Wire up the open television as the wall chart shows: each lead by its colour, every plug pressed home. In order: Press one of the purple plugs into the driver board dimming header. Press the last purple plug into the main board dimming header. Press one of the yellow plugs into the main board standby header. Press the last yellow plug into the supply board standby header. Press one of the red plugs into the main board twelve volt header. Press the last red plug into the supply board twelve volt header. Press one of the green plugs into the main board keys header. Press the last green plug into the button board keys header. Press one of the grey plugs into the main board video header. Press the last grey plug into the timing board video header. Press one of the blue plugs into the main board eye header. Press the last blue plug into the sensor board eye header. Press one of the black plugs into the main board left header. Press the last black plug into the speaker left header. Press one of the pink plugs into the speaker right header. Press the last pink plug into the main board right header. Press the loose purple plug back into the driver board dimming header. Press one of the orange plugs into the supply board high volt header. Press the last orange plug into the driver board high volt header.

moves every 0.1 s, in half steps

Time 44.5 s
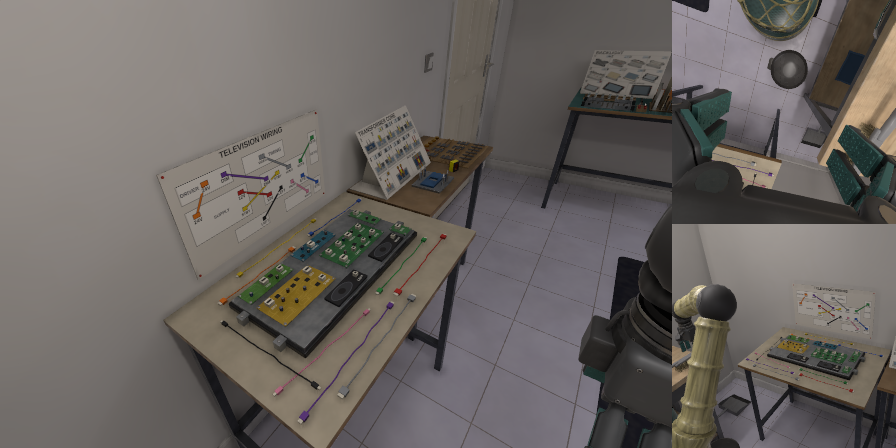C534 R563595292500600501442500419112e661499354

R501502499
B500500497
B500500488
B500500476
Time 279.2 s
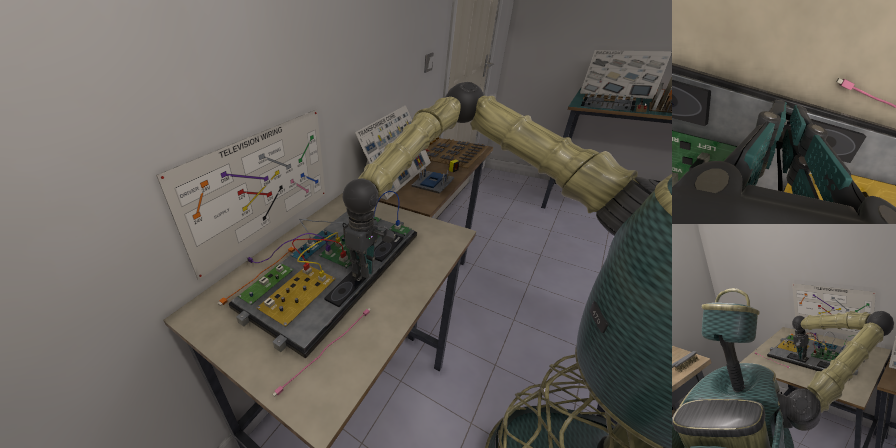C534 R508657431500600500440500420009e591572513

R498488501489500485500
R498486501484500479500
R496492502484500479500
R495496502488500483500
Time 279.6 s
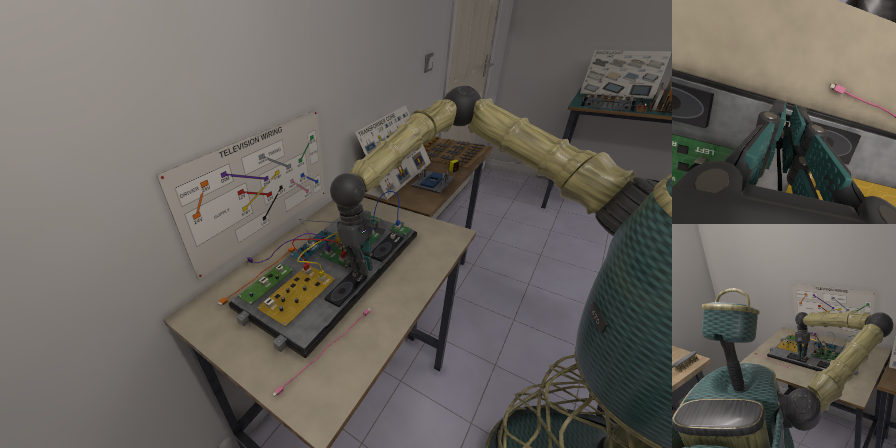C534 R507655431513599490440500420009e590575514

R498498501494500492500
hold
hold
hold
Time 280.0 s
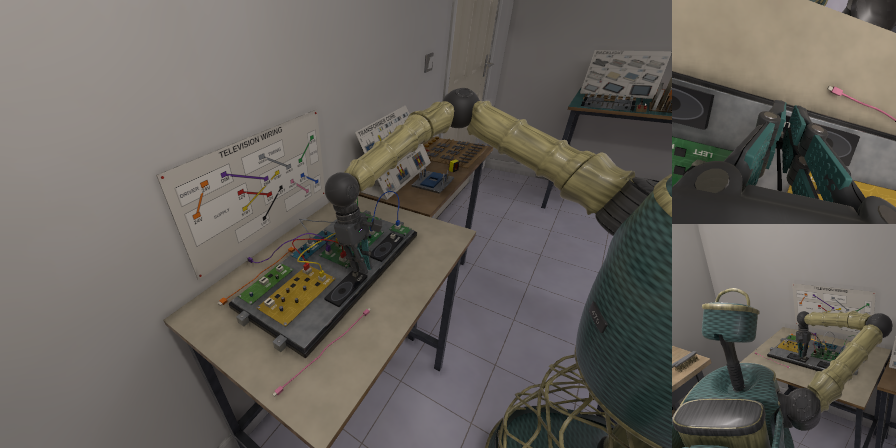C534 R507655432517598488440500420009e589576513

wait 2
R499502498
R499506498
R500510500
R500512500
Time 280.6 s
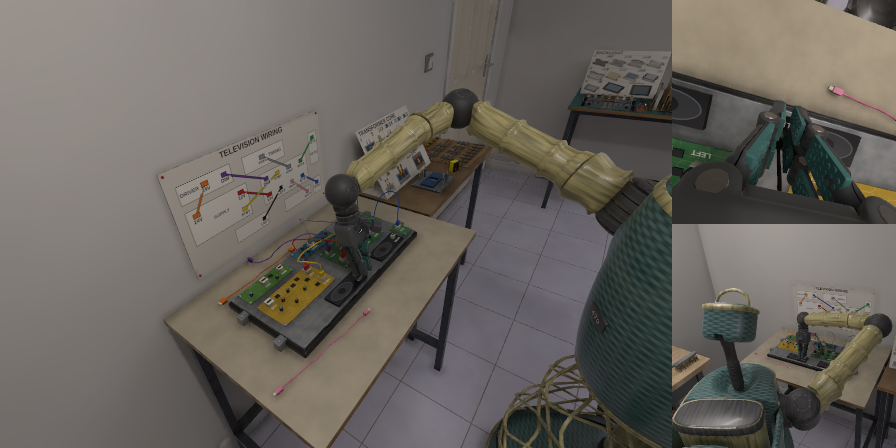C534 R507656431517598488440500420009e589576513

hold
hold
R497510499503500497500
R497514499505500496500
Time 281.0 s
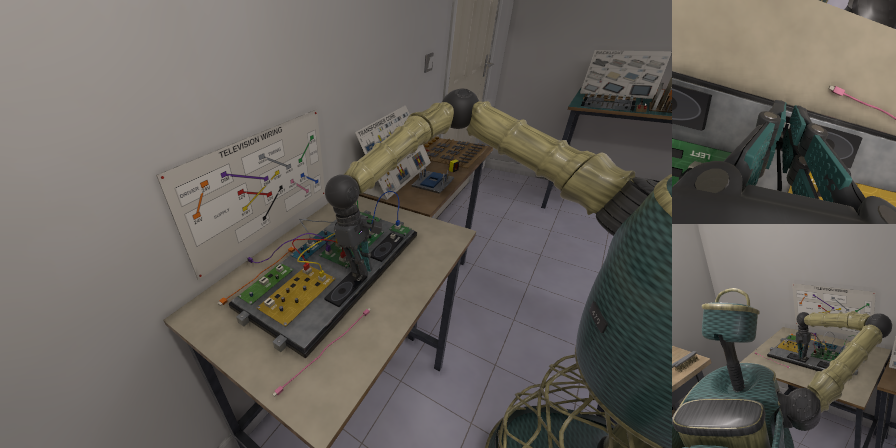C534 R507656431517598489440501420009e588576513

R500516500498500501500
R502516504490500507500
R502518504493500503500
R498512501501500497500
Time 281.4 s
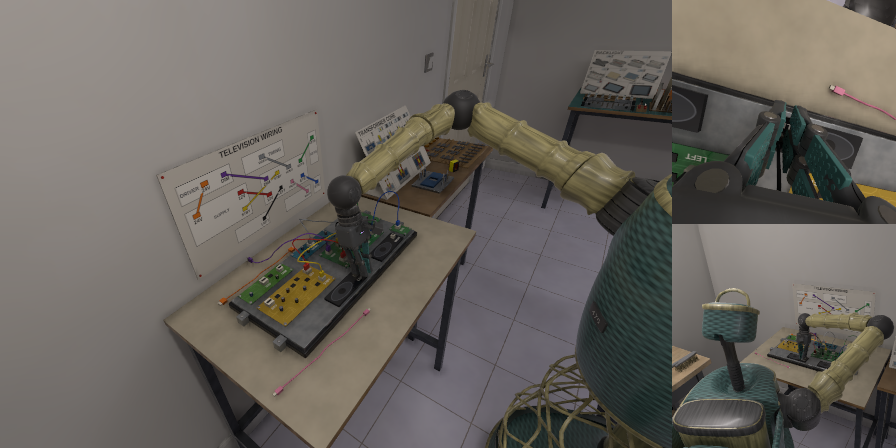C534 R507658432515598486440497420009e590578514

R497512499505500496500
hold
hold
R500504500
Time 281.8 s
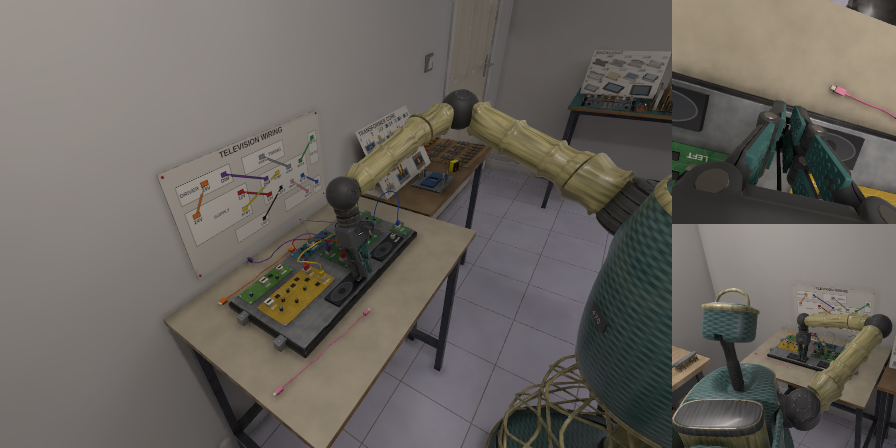C534 R507658431516598488440500420009e589577513

R500498500
hold
R500498500
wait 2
R500498500500500500510
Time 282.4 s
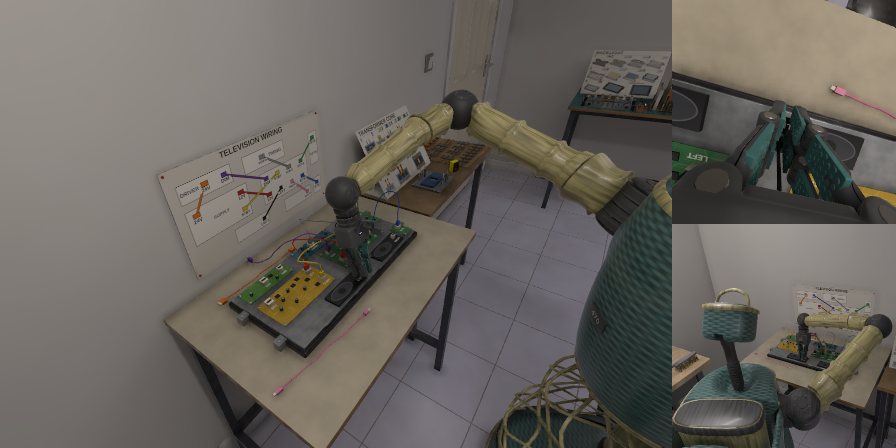C534 R507657432517598487440500420009e589577513

hold
hold
hold
hold
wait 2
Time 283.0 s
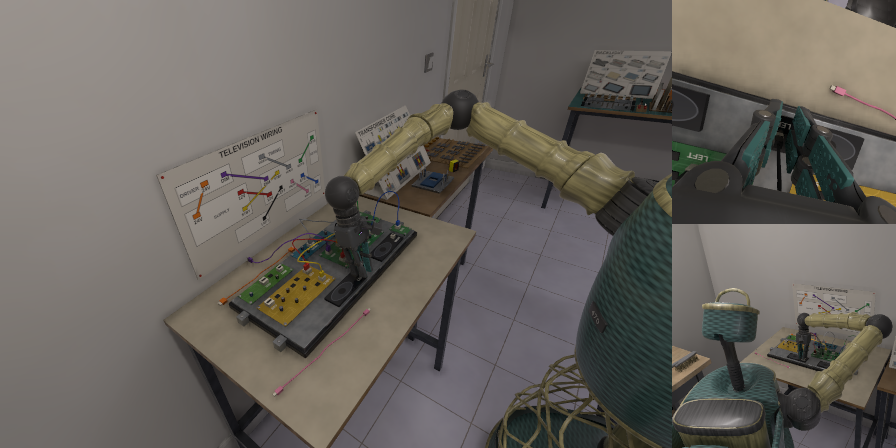C534 R507657432517598487440500420019e589577514

hold
R499494498
R499486498
R500472496503500503500
